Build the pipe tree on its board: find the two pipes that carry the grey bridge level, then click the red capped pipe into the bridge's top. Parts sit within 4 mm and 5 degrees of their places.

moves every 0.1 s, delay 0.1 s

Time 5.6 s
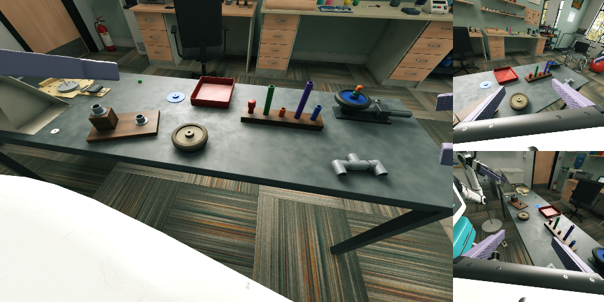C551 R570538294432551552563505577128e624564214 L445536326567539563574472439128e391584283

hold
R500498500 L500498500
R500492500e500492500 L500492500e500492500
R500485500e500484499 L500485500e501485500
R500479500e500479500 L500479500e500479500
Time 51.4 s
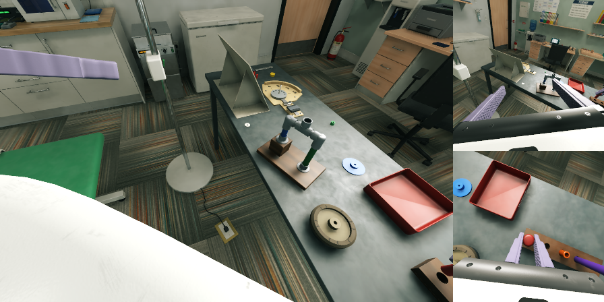C551 R633614266530593522559500419026e626537178 L445535326567539563574472439128e391584283

R466467545499491500500e511488548
R466469547499490501500e508485551
R464473548499490501500
R463473549500489501500
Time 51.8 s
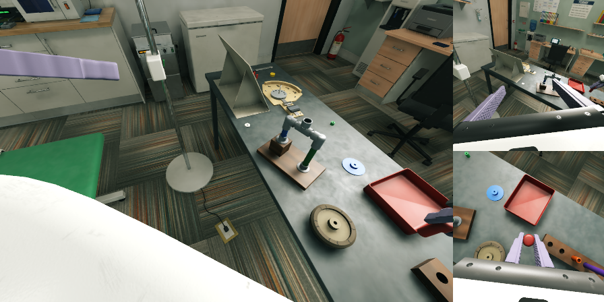C551 R618600286527593524570499428026e630531201 L445536326567539563574472439128e391584283

R463474549501489500500
R463474549501489500500
R463475549500489501500
R463476549500490500500e483484549
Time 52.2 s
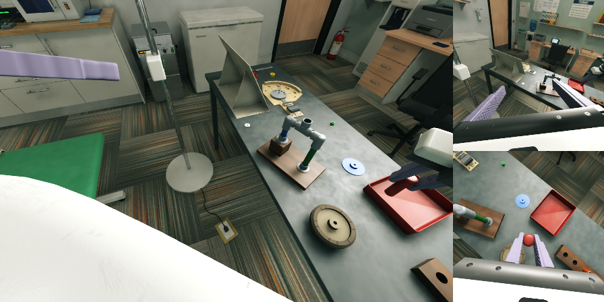C551 R604590305522593528579499439026e628527218 L445536326567539563574472439128e391584283

R462477550501490500500e479484547
R462477550502489500500
R462478550502489500500
R462480551501489500500
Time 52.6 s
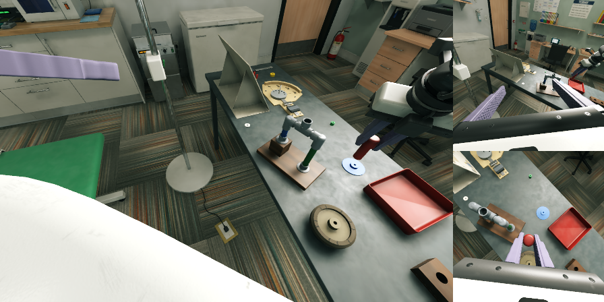C551 R588580326518593532588500452026e619521240 L445536326567539563574472439128e391584283

R462482551501490500500
R463484550502491499500
R467489544502494499500
R473496536502497500500
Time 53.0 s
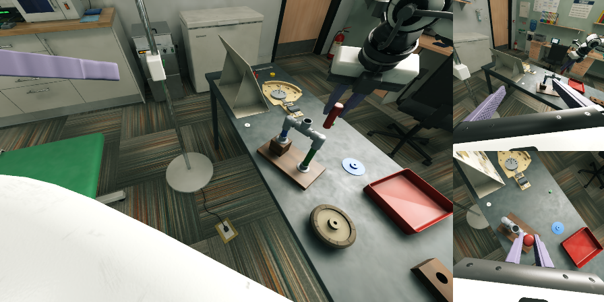C551 R570572350513593534594499466026e598518262 L445536326567539563574472439128e391584283

R484504524
R493508513
R498506505
hold
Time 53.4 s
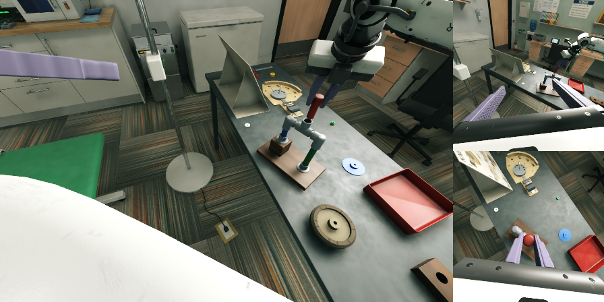C551 R564574357513593535594500467026e591519267 L445536326567539563574472439128e391584283

hold
hold
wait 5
R501505500
R501510500
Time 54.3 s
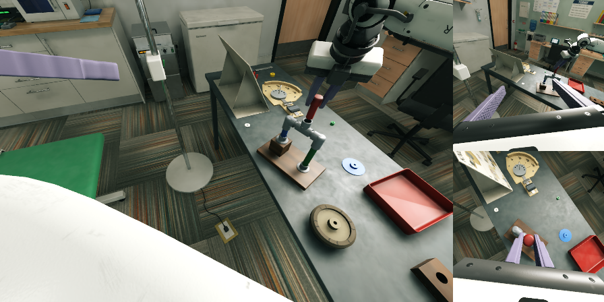C551 R565575357513593536594500467026e591519267 L445536326567539563574472439128e391584283

R501513500
R500513500
R499513499
R500512499
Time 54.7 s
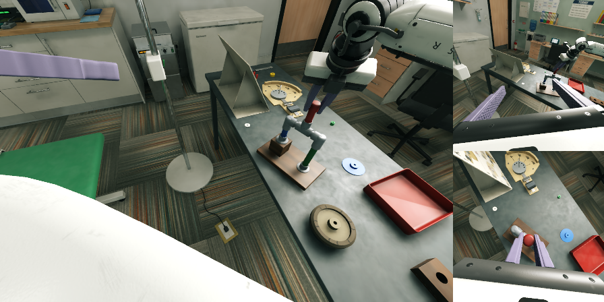C551 R565580357513593536594500467026e592522267 L445536326567539563574472439128e391584283

R501510500
R501509500
R500508500
hold
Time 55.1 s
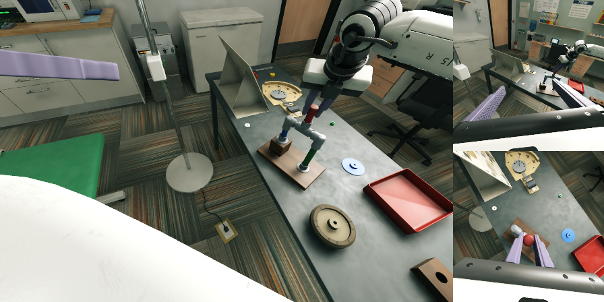C551 R565583357513592536594500467026e593523268 L445536326567538563574472439128e392585284

R501508500
hold
R501509500
R501514500
R501519500
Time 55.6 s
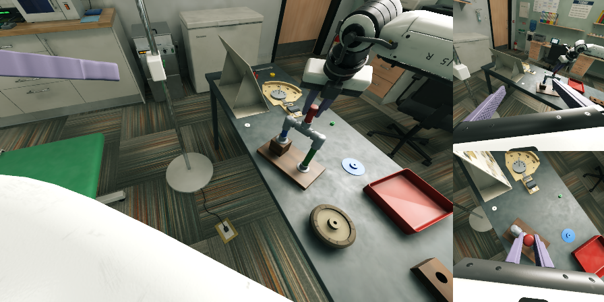C551 R565583358513592537594501467026e593524268 L445536326567538563574472439128e392585284

R501525499
R501531499
R501535499
R501538499
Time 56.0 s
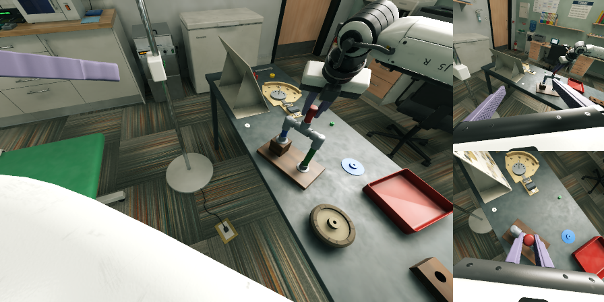C550 R565583359513591539594501466026e594524268 L445536326567538563574472439128e392585285

R500538499
R500536498494499501500
R500529498
R499521499
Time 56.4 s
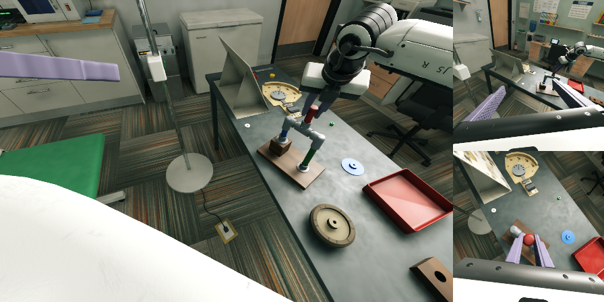C550 R566584359514591539594500466027e594524268 L445536326567538563574472439128e392585284

R499511499
R499502499
R500496499
R500492499
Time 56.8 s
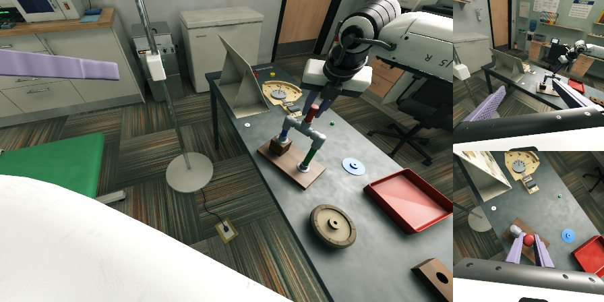C551 R565583357513593535594500467026e593523267 L445536326567539563574472439128e391584283

R499492500
hold
hold
hold
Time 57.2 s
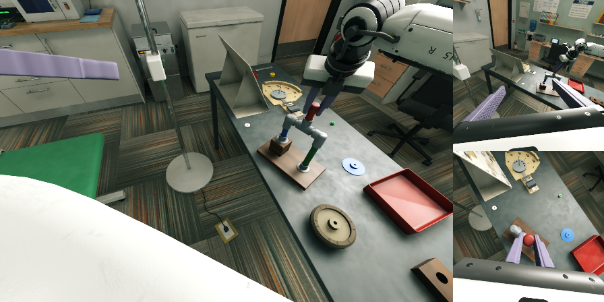C551 R565581357513593535594500467027e592523267 L445536326567539563574472439128e391584283

hold
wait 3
R500504500
R500507500500500500527
R500506500
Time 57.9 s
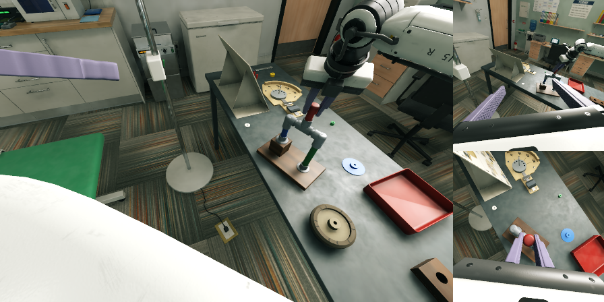C551 R565582357513593535594500467027e592523267 L445536326567539563574472439128e391584283

hold
hold
hold
hold
R500490497
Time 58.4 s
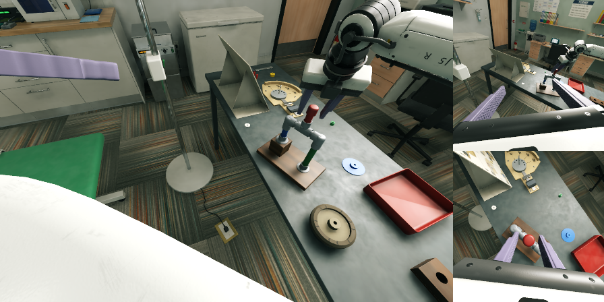C551 R565583357513593535594500467054e593523268 L445536326567539563574472439128e391584283

R499477494500500500526e501484496
R497465487
R497459480500500500540
R498459471500500500540
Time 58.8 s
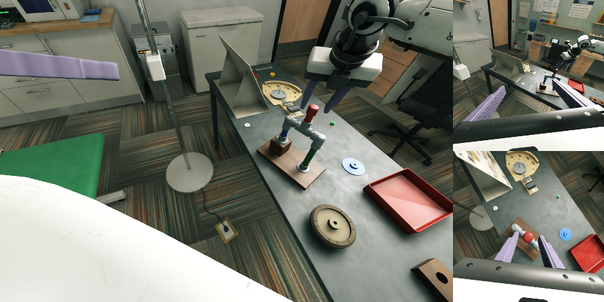C551 R564572353513593536594500467054e595515264 L445536326567539563574472439128e391584283

R499463463500500500540
R499472459499500500540
R498481459499500500538
R498490469
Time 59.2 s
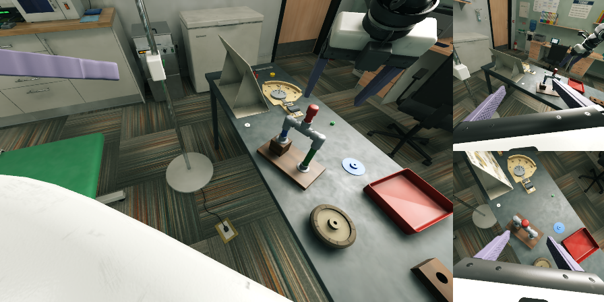C551 R564558340513592536594500467109e601509257 L445536326567539563574472439128e391584283

R499496480
R499500490
hold
hold
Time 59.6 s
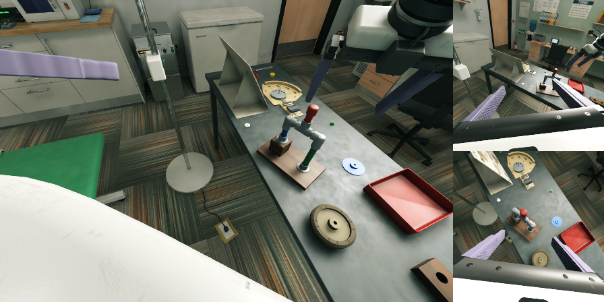C551 R563555330513592536594500467128e605507252 L445536326567539563574472439128e391584283

hold
hold
hold
hold
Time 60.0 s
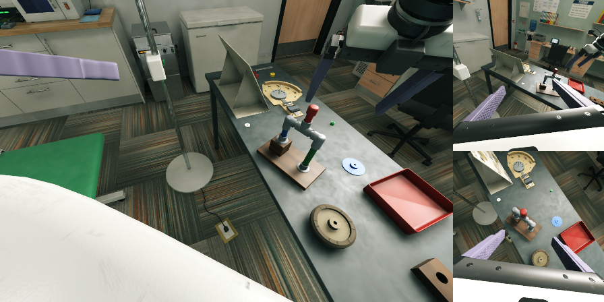C551 R563555330513593536594500467128e605507252 L445536326567539563574472439128e391584283

hold
hold
hold
hold
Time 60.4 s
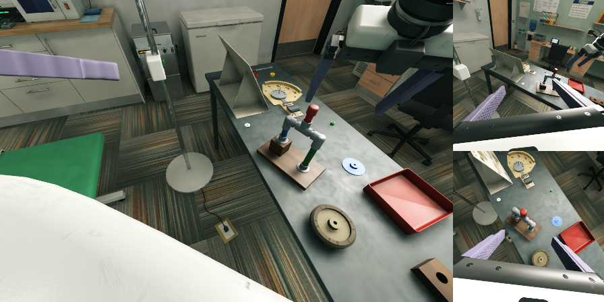C551 R563555330513593536594500467128e605507252 L445536326567539563574472439128e391584283

done
